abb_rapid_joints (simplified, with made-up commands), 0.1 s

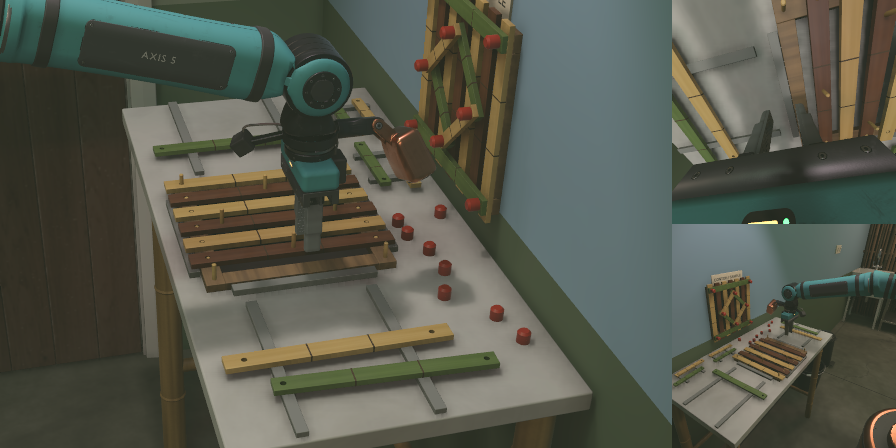R joints 18 16 90 0 74 1, 778 -236 83, 0 0 -100, 33 94 0, 33. Camera 56 -1249 853, 52 68 -52, 81 -58 4
MoveAbsJ [18.2,16.4,89.5,0.0,73.6,0.9], v10, fine, tool0;
g_MoveTo 32.9;

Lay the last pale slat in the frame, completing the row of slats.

MoveAbsJ [23.3,16.6,89.1,-0.2,73.8,-4.1], v400, fine, tool0;
